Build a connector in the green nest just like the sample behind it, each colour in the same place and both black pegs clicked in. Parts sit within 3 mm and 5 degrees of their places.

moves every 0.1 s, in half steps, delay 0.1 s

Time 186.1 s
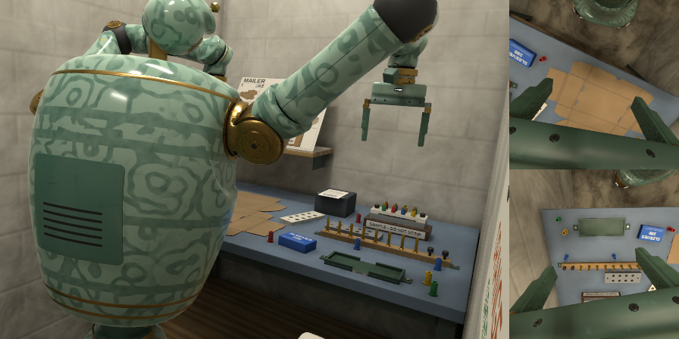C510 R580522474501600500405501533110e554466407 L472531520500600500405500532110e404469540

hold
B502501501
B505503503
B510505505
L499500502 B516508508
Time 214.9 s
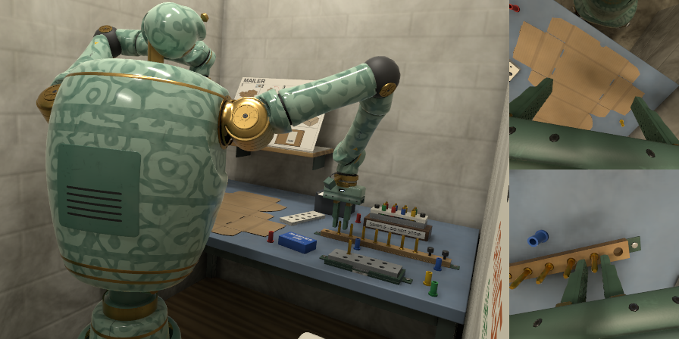C510 R571593534500600500414500551019e570486483 L457531553500600500402500522110e387469566

hold
R500500498
R500498498
R500486498
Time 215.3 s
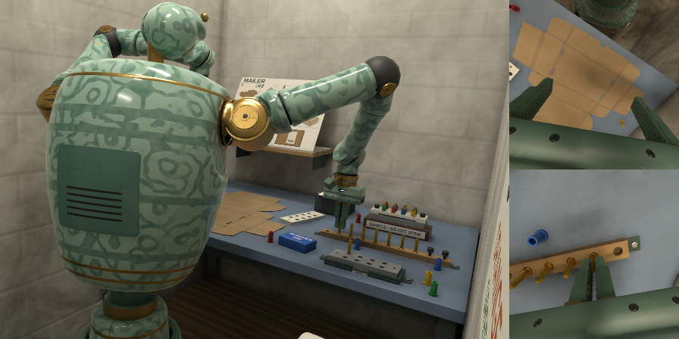C510 R571592534500600500414500551006e570486483 L457531553500600500402500522110e387469566

R500468500
R498448500
R499436494
R494440470
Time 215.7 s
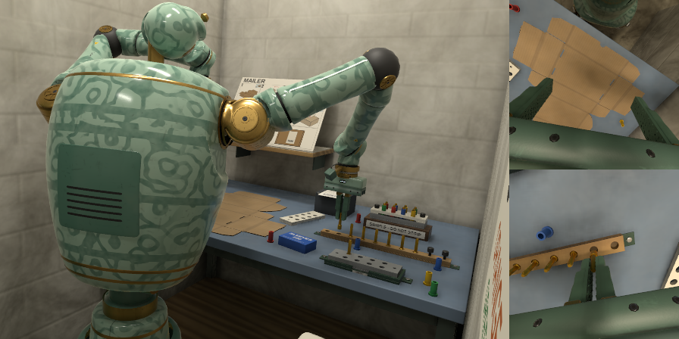C510 R571582534500600501414500551006e567479479 L457531553500600500402500522110e387469566

R491452440498500500500
R488472414
R486492398
R485500394
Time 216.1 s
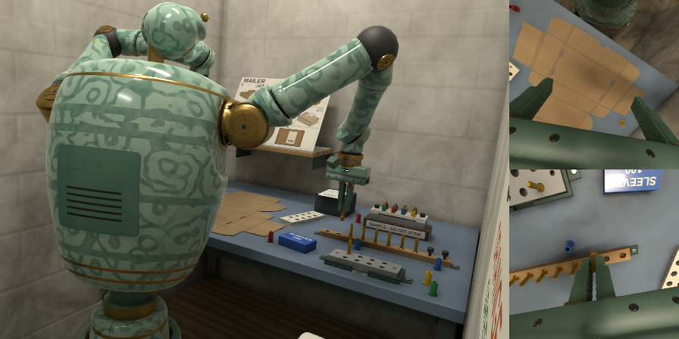C510 R568576517500600501414500551006e560471465 L457531553500600500402500522110e387469566

R487500392
R487498392
R485500394
R487514408
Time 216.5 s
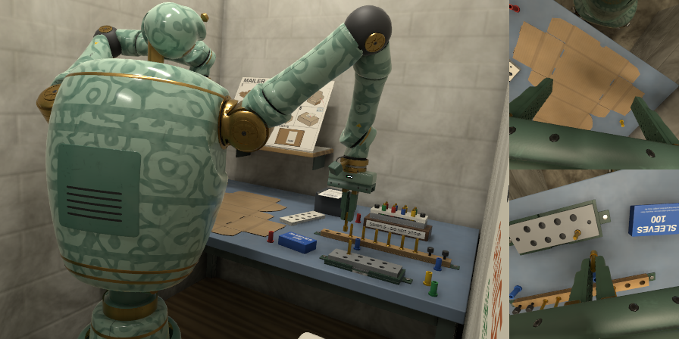C510 R566576493500600501414499552006e550465450 L457531553500600500402500522110e387469566

R490528430
R496542462
R498550486
R499534496
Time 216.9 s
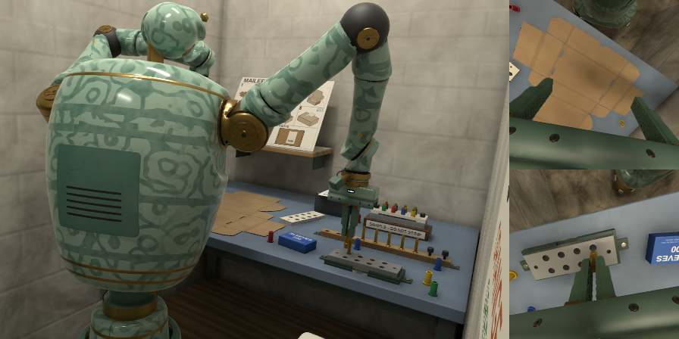C510 R564586484499600500414500551006e552468449 L458531553500600500402500522110e387469566

hold
hold
hold
R500500500
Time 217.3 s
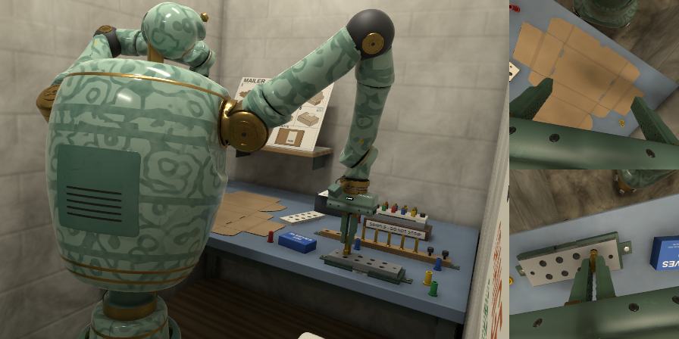C510 R564586484500600500414500551006e553469449 L457531553500600500402500522110e387469566

R500504500
R500508500
R500510500
R500510500
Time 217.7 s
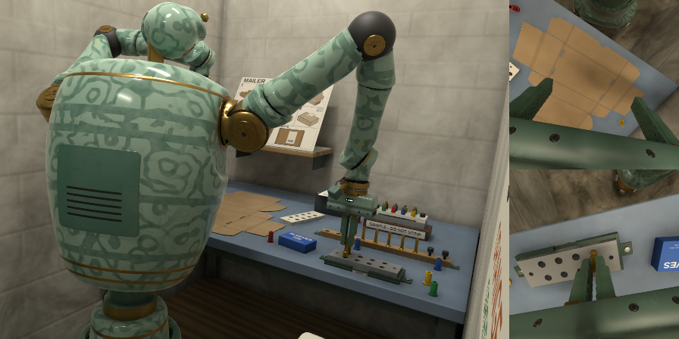C510 R564588484500600500414500551006e555470450 L457531553500600500402500522110e387469566

R500510500
R500510500
R500510500
R500508500
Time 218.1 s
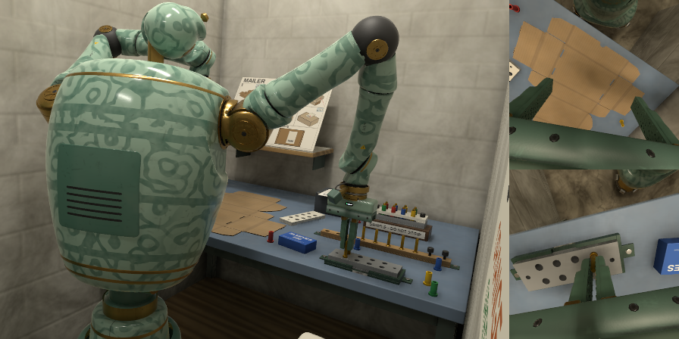C510 R564590484500600500414500551006e556472451 L457531553500600500402500522110e387469566

R500504500
hold
R500500498
hold
R500500500500500500510
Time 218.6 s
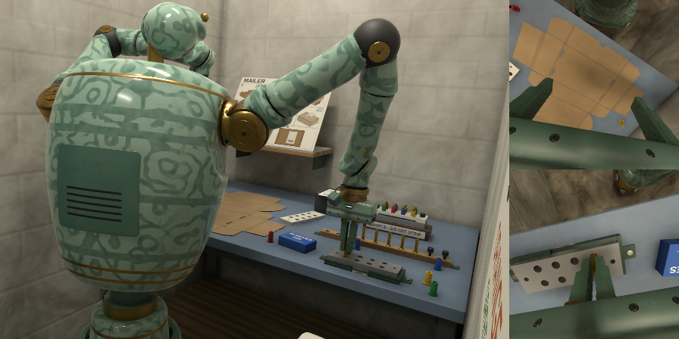C510 R564591484500600500414500551006e557472451 L457531553500600500402500522110e387469566

hold
hold
hold
R500496498
R500486498
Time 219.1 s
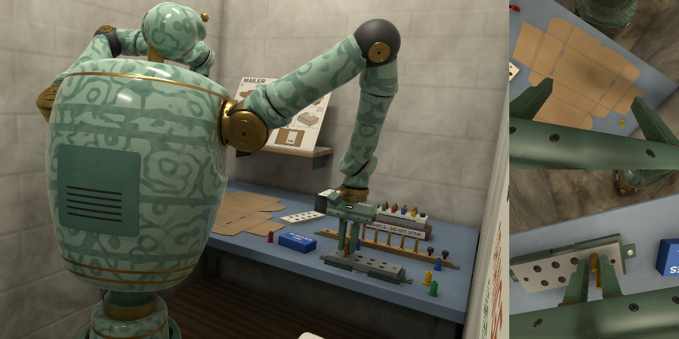C510 R565591484500600500414500551016e557472451 L457531553500600500402500522110e387469566

R500472502500500500503
R504466515
R508468533
R518480563
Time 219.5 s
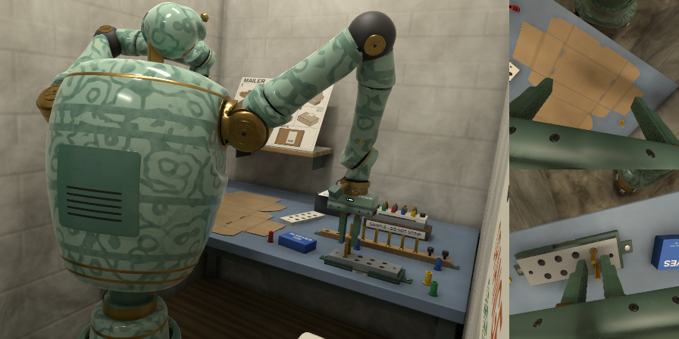C510 R565585486500600500414500551019e554468451 L457531553500600500402500522110e387469566

R529494590
R532500601
R533500603
R531500606
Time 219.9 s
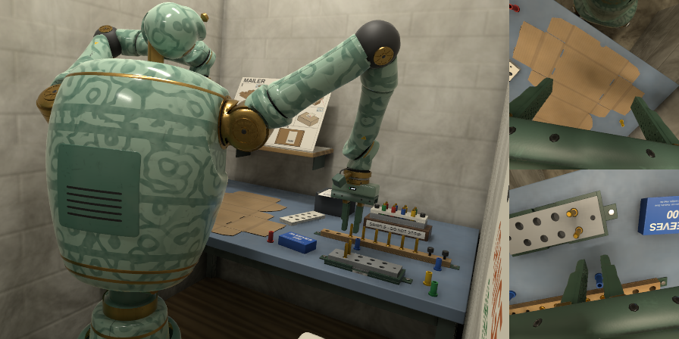C510 R571584506500600499414500551019e563475461 L458531553500600500402500522110e388469566

R530500602
R526500586
R521500565e523542527
R511498536e513526511
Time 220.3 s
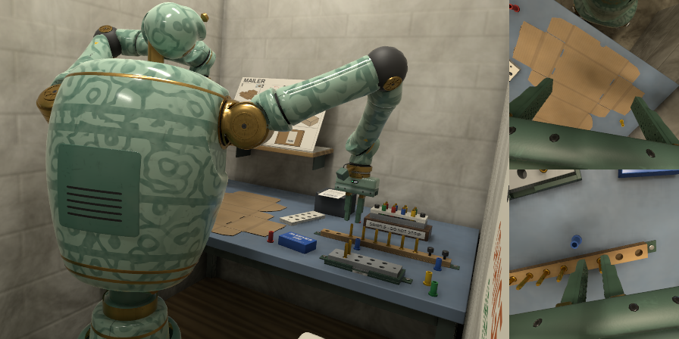C510 R578584528499600499414500551019e570486470 L458531553500600500402500522110e388469566

R505498511
hold
hold
R500518498
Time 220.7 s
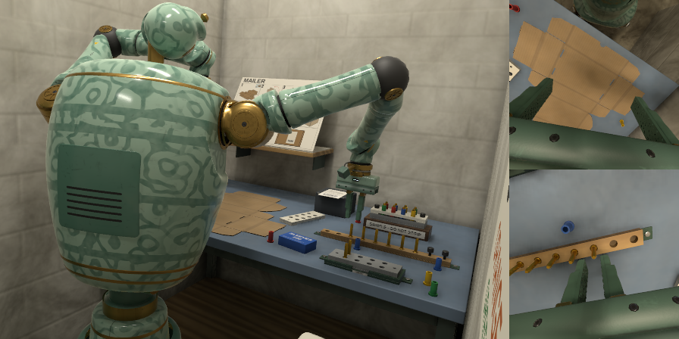C510 R579584529500600500414500551019e571487471 L457531553500600500402500522110e387469566

R500536498
R500542498
R500536498
R500520498
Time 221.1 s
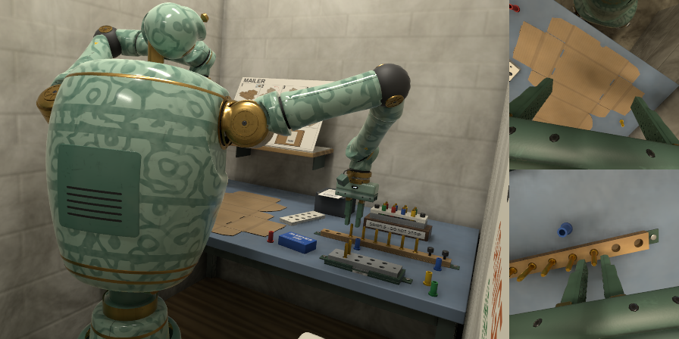C510 R579591529500600500414500551019e573493472 L458531553500600500402500522110e387469566

hold
hold
R500500500502500500480
R500500500
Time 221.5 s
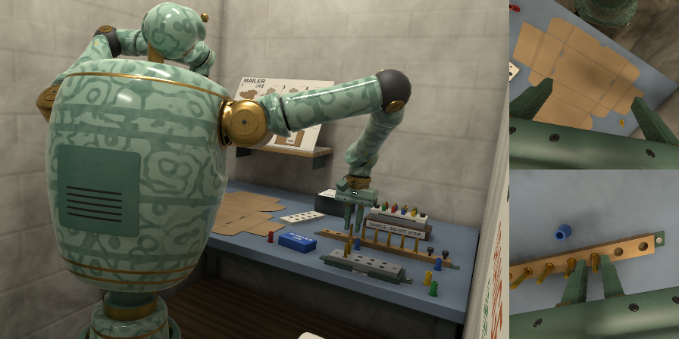C510 R579593529500600501414500551007e573494472 L457531553500600500402500522110e387469566

hold
hold
R500496498
R500484498
R500468498
